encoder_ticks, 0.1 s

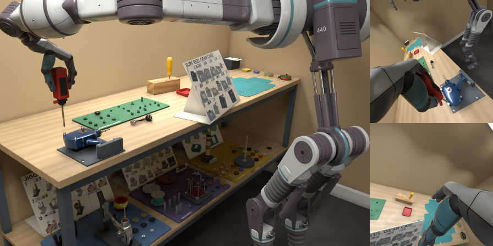R joints 119 21 -62 112 70 -114 81, 597 68 567, 0 0 -100, 100 0 0, 119, tips 21 -14 152, 30 130 154, 6 130 155. L joints 88 105 -82 70 135 -90 -107, 319 857 248, -2 1 -100, -39 92 1, 36, tips 23 -29 153, 29 -85 154, 6 -85 154. Torso joints 498. Base. Camera -923 989 584, 83 -42 -37, -44 -90 3
3407,2284,1338,3323,2845,750,2966,119,21,-14,152,30,130,154,6,130,155,3048,3248,1117,2839,3588,1028,835,36,23,-29,153,29,-85,154,6,-85,154,498,0,0,2048

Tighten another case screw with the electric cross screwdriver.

3407,2284,1338,3323,2845,750,2966,119,21,-14,152,30,130,154,6,130,155,3045,3249,1100,2844,3596,1052,832,20,26,-63,142,30,-63,148,6,-74,150,498,0,0,2048
